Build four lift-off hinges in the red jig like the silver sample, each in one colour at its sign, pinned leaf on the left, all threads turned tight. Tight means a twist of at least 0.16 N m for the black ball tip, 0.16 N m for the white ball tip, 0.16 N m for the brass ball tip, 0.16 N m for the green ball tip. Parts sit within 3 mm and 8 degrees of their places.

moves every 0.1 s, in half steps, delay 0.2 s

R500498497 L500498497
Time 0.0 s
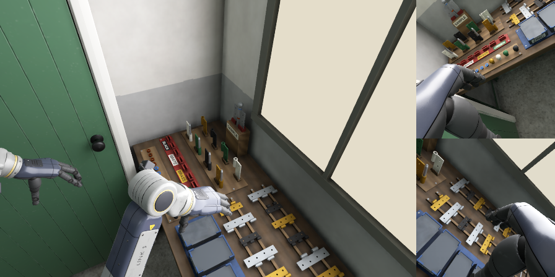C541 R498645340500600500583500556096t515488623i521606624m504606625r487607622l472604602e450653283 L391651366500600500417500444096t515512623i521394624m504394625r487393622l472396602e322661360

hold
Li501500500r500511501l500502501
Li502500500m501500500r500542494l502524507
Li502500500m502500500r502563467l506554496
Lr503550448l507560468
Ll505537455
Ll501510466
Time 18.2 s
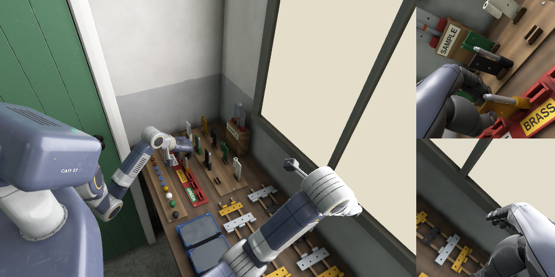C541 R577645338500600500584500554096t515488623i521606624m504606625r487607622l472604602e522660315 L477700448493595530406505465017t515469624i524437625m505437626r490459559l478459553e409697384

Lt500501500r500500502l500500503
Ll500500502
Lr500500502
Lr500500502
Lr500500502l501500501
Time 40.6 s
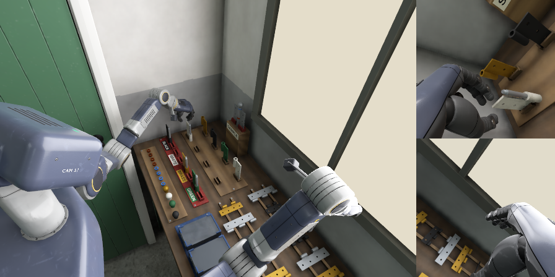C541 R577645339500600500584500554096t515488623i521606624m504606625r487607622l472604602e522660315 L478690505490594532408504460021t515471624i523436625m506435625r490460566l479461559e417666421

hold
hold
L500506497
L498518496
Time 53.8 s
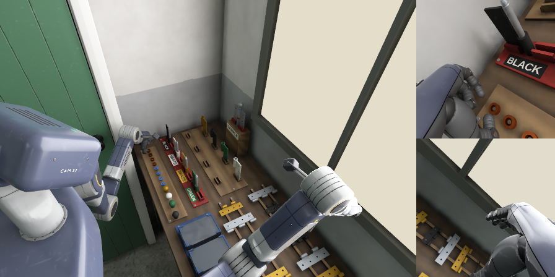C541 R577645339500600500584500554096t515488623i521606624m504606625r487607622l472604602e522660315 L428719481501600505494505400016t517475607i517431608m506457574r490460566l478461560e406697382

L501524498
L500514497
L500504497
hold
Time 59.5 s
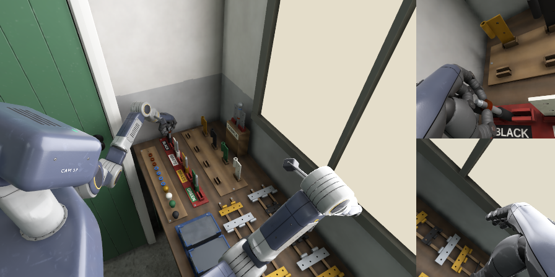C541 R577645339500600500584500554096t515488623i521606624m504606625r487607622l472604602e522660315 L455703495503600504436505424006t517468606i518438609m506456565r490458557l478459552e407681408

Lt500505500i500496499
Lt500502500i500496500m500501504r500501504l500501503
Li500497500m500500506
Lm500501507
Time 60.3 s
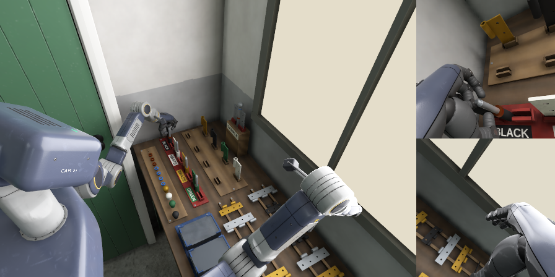C541 R577645339500600500584500554096t515488623i521606624m504606625r487607622l472604602e522660315 L455703495503600504436505424013t518473607i518433608m506456573r490459563l479462557e407681408

L498496496r500500502
L498484496
L498470496t499503500i499498500r500500502l500499501
L494452491
L486444479500498500500r500501501
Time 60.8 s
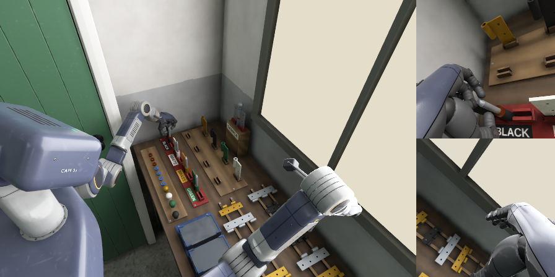C541 R577645339500600500584500554096t515488623i521606624m504606625r487607622l472604602e522660315 L455699495503600504436505423015t517474607i517432608m506456574r490459565l479461559e407680409

L468458456500486500500e480514483
L453482437500472500500e477536455
L446510432500468500500
L446532439500468500500
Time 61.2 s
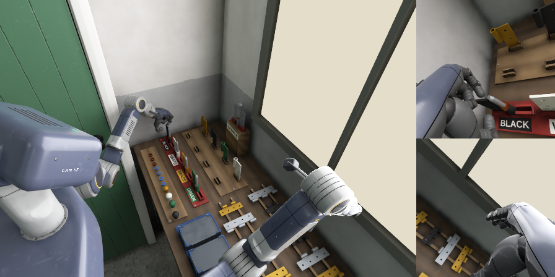C541 R577645339500600500584500554096t515488623i521606624m504606625r487607622l472604602e522660315 L449692487503600505444506417017t517476607i517431608m506456574r490460566l479461559e403683405

L449560454498466499500
L451578468497466500500
L455584476499470502500
L462578481502472501500
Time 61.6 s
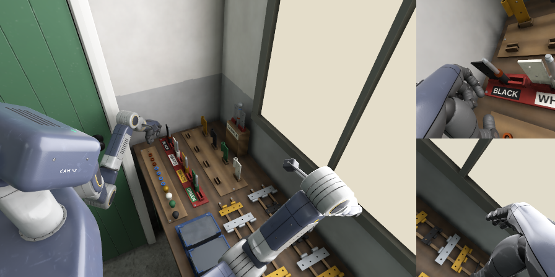C541 R577645338500600500584500554096t515488623i521606624m504606625r487607622l472604602e522660315 L438704477502600505467505406017t517476607i517431608m506456574r490460566l479461559e404694388

L472556484502480501500
L481534488500488500500
L492516494500494500500
L497504498
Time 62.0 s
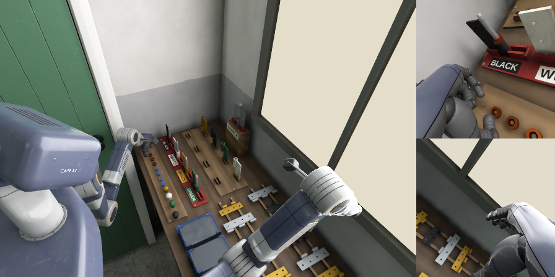C541 R577645338500600500584500554096t515488623i521606624m504606625r487607622l472604602e522660315 L432717474502600505482506402017t517476607i517431608m506456574r490460566l479461559e406699377

hold
hold
L500510497
L502522497
L502528497
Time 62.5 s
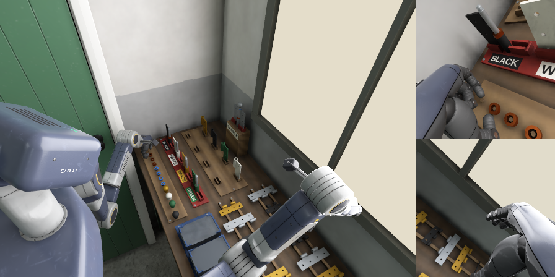C541 R577645338500600500584500554096t515488623i521606624m504606625r487607622l472604602e522660315 L431718474501600505482506402017t517476607i517431608m506456574r490460566l479461559e407699376

L502524497
L500514497
hold
hold
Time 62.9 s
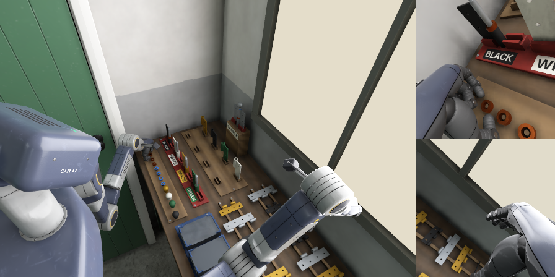C541 R577645338500600500584500554096t515488623i521606624m504606625r487607622l472604602e522660315 L432723474501600505482505402017t517476606i517431608m506456574r490460566l479461559e408700374

Lt501496500i501505500
Lt501495500
Li501505500
Li500505500
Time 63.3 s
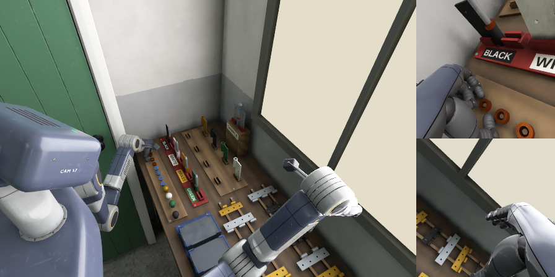C541 R577645338500600500584500554096t515488623i521606624m504606625r487607622l472604602e522660315 L432724473501600505482505402011t517472606i518435608m506456574r490460566l479461559e408700374

Li500505500
Lt500498500i501505500
Lt500497500i500500499
Lt500496500
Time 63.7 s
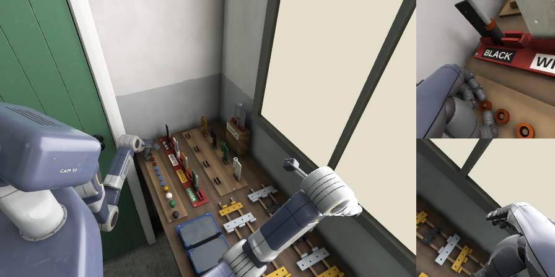C541 R577645338500600500584500554096t515488623i521606624m504606625r487607622l472604602e522660315 L432724474501600505482506402007t518470606i518439609m506456574r490460566l479461559e408700374

Lt500500499i500503499
Lt500498499i501507498m500500498r500499498l500500498
Lm500500497r500500497l501500497
Lm500500497
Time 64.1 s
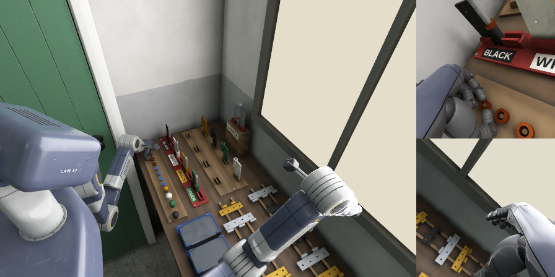C541 R577645338500600500584500554096t515488623i521606624m504606625r487607622l472604602e522660315 L432724474501600505482506402006t517469606i518440608m507456573r490460565l478461558e408700374

Lm500500497r500500497l501499497
Lm500500497r500500497
Lm500500497l500500498
Lm500500497r499500497l500500498
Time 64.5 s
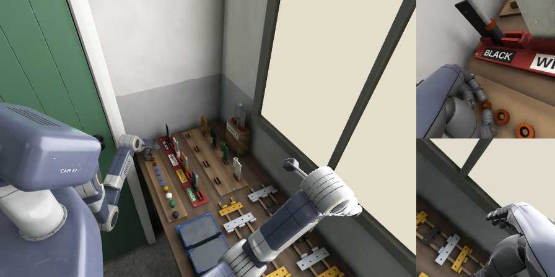C541 R577645338500600500584500554096t515488623i521606624m504606625r487607622l472604602e522660315 L432724474501600505482505402005t517468606i518440608m507456569r491460561l479460555e408700374

hold
Li501505498m500500497r500499498l500499498
L498492499
L498482499
L500470497m500499500r499499499
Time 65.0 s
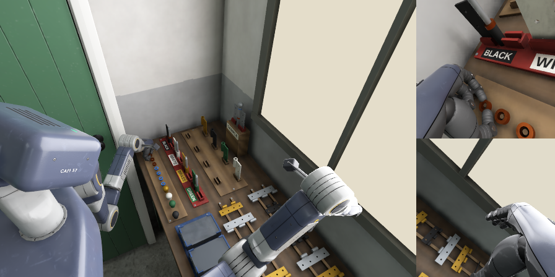C541 R577645338500600500584500554096t515488623i521606624m504606625r487607622l472604602e522660315 L432723473501600505482505402005t517468606i518440608m507456565r490459558l479459553e408700374

L502458497
L512440497500508500500e485488534
L524426495500516500500
L535422494500524500500
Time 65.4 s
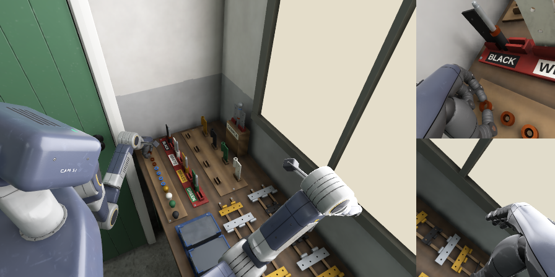C541 R577645338500600500584500554096t515488623i521606624m504606625r487607622l472604602e522660315 L432716473501600505482506402006t518468607i518440608m507456565r490459558l479459552e406698378

L550424493500532500500
L557428491500538500500
L560434490500538500500
L564448488500536500500
